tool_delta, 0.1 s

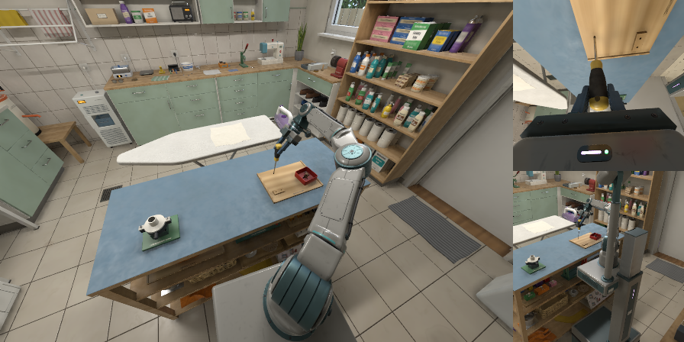R 109 527 699, -58 79 -21, 35 0 -94, 33. Base. Head -18 44. Camera 709, 0 70 72, 100 0 0

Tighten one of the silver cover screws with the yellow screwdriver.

R504499505500515501495 B500500500
